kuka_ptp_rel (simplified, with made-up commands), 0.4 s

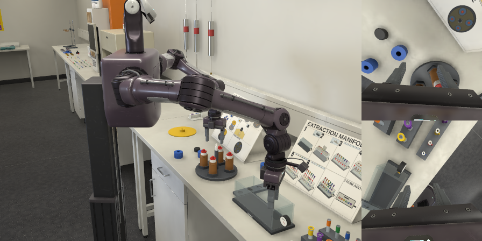R joints 101 41 -124 77 -65 14 -31, 555 -305 171, 0 0 -100, -37 -93 0, 53. L joints 80 80 -107 112 -65 -11 5, 363 374 112, 0 0 -100, 91 -41 0, 72. Torso joints 931. Base. Camera 356 -1365 810, -9 94 -32, 100 9 -2

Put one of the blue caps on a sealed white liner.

R: PTP_REL {A1 -0.09, A2 -0.14, A3 -0.03, A4 -0.28, A5 0.03, A6 0.12, A7 -0.11}
L: PTP_REL {A1 -6.64, A2 8.16, A3 -3.67, A4 1.42, A5 10.24, A6 -2.94, A7 -5.04}
L: GRIP(71.2)
